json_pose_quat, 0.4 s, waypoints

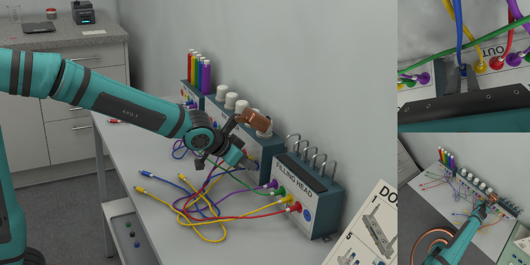R 724 20 69, 76 6 -64, -7 100 1, 13. Camera 241 -906 710, 29 84 -46, 95 -32 2
{"arm": {"position": [0.724, 0.020, 0.069], "rotation": [0.423, -0.032, 0.905, 0.019], "gripper": 0.013}}

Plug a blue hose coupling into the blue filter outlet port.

{"arm": {"position": [0.734, 0.020, 0.066], "rotation": [0.438, -0.012, 0.897, 0.061], "gripper": 0.000}}
